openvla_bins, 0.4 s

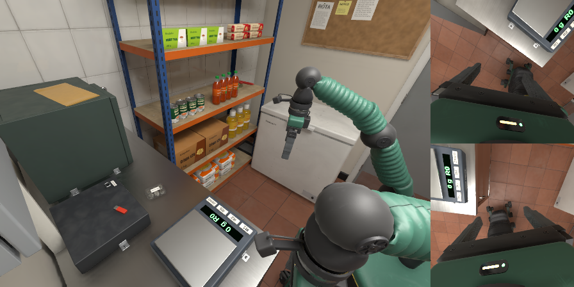R 278 13 750, -3 82 58, 38 -52 76, 110. L 142 293 368, -3 82 58, 38 -52 76, 110. Base. Camera 742, 4 -82 -58

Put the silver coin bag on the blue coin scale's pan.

128 128 128 128 128 128 255 128 128 129 128 128 128 255 174 43 163
